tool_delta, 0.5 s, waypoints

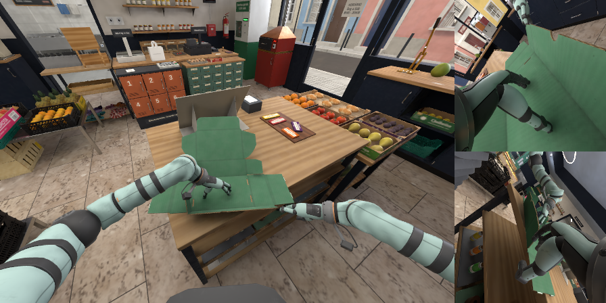R 224 529 250, -27 91 30, -91 -34 22, 32, tips 13 9 93, 13 70 95, 5 37 62. L -40 545 339, 2 100 1, -98 2 -18, 81, tips 13 11 103, 18 -89 104, 4 -90 105. Base. Camera 1418, 0 67 74, 100 0 0

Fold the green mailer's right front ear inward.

R481546514491508495498t500501498i500498497m500500501 L499501505497501500500t500499500i500500500m499502501 B500500500
